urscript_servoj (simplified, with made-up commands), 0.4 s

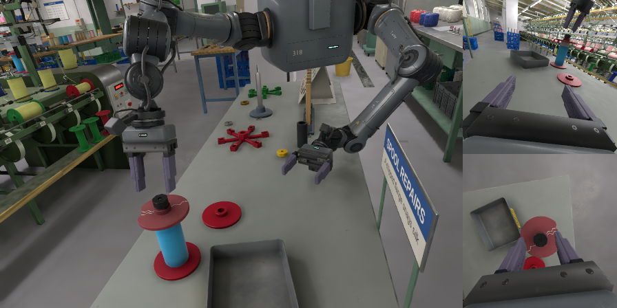R joints 119 58 -129 68 -68 10 -59, 588 -578 225, 27 -11 -96, -36 -93 0, 58. L joints 72 -6 -146 89 65 -46 -109, 431 -199 71, 66 -75 -10, -75 -66 0, 94. Torso joints 374. Base. Camera 1118 -473 544, -88 10 -47, 18 98 -12
right: servoj([2.0856, 1.0129, -2.2571, 1.1873, -1.1810, 0.1828, -1.0270])
right: rq_move(98)
left: servoj([1.2547, -0.1050, -2.5493, 1.5506, 1.1272, -0.8105, -1.9023])
left: rq_move(0)
set_torso([0.374])
set_base([0.000, 0.000, 0.0000])

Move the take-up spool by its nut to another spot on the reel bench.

right: servoj([1.9938, 1.0512, -2.1874, 1.1852, -1.1346, 0.1760, -1.1955])
right: rq_move(106)
left: servoj([1.2535, -0.1051, -2.5500, 1.5490, 1.1277, -0.8099, -1.9021])
